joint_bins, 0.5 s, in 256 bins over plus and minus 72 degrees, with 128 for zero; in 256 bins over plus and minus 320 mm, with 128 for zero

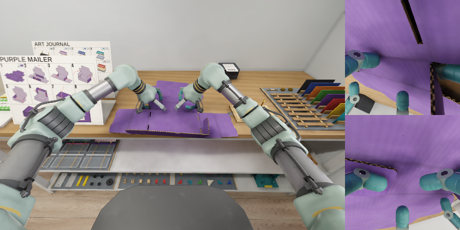R joints 68 18 -50 74 97 -99 -5, 658 -45 33, 28 44 -85, 11 87 48, 45, tips 0 -29 132, 27 16 132, -27 15 132. L joints 76 26 -68 76 104 -83 -9, 657 68 32, 29 -45 -85, -11 86 -49, 59, tips 0 33 139, 35 -20 141, -34 -20 142. Torso joints 233. Base. Head 0 43. Camera 110 0 474, 73 0 -68, 0 -100 0

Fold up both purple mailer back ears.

128 128 128 128 128 128 128 87 128 127 128 128 128 128 128 128 128 128 133 130 127 132 126 123 105 128 130 129 128 128 128 128 128 128 128 128 128 128 128 128
